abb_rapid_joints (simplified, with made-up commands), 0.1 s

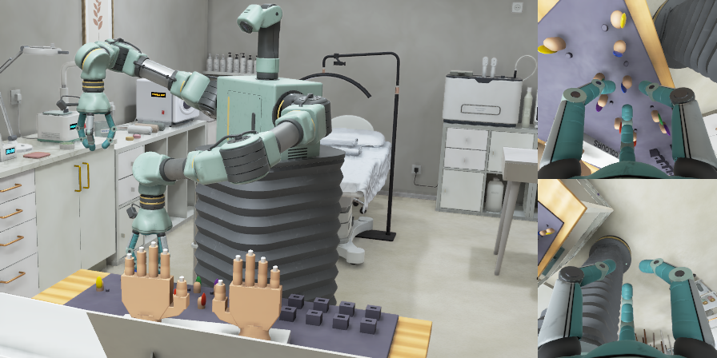R joints 124 55 -112 116 -104 106 -29, 418 -283 306, 0 1 -100, -61 -79 0, 39, tips 0 -28 146, 24 14 146, -24 14 147. L joints 82 30 -101 108 -129 93 -93, 451 115 69, 0 0 -100, -81 -58 0, 39, tips 0 27 147, 24 -14 147, -24 -14 147. Torso joints 479. Base. Camera 1232 1550 653, -60 -77 -22, -79 61 4
T_ROB_R: MoveAbsJ [124.0,55.3,-111.8,116.4,-103.9,106.3,-29.2], v10, fine, tool0;
T_ROB_R: g_MoveTo 39.5;
T_ROB_R: Set_thumb [0.0,-27.7,146.3];
T_ROB_R: Set_index [23.6,14.2,146.2];
T_ROB_R: Set_middle [-24.3,13.8,146.7];
T_ROB_L: MoveAbsJ [82.0,30.3,-101.2,107.5,-129.4,92.7,-92.9], v10, fine, tool0;
T_ROB_L: g_MoveTo 39.2;
T_ROB_L: Set_thumb [0.0,27.4,146.9];
T_ROB_L: Set_index [23.9,-14.1,146.6];
T_ROB_L: Set_middle [-23.9,-14.1,146.6];
Set_torso [478.8];
Set_base [0.0,0.0,0.0];

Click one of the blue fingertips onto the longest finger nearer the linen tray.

T_ROB_R: Set_thumb [0.0,-26.9,146.3];
T_ROB_R: Set_index [23.8,14.2,146.1];
T_ROB_R: Set_middle [-24.4,13.8,146.6];
T_ROB_L: MoveAbsJ [81.2,30.2,-101.5,107.0,-129.9,92.1,-92.8], v40, fine, tool0;
T_ROB_L: g_MoveTo 32.6;
T_ROB_L: Set_thumb [0.0,21.4,146.9];
T_ROB_L: Set_index [19.9,-11.1,146.6];
T_ROB_L: Set_middle [-19.9,-11.1,146.6];
